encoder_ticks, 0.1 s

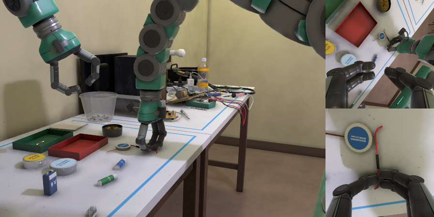R joints -15 15 2 24 -5 13 106, 599 -82 0, 0 0 -100, 0 -100 0, 0, tips 0 -9 129, 12 6 130, -12 6 131. L joints -16 20 10 7 11 36 52, 686 80 193, -30 -36 -88, -57 -68 47, 17, tips 0 18 130, 12 -16 130, -12 -17 131. Camera 129 633 312, 50 -84 -22, -86 -52 1
1876,2216,2072,2326,1995,2192,3250,0,0,-9,129,12,6,130,-12,6,131,1872,2270,2164,2130,2176,2463,2636,17,0,18,130,12,-16,130,-12,-17,131

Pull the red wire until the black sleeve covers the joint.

1876,2216,2072,2326,1995,2193,3250,11,0,-18,129,12,16,130,-12,16,131,1872,2270,2164,2130,2176,2463,2636,17,0,19,130,12,-17,130,-12,-17,131
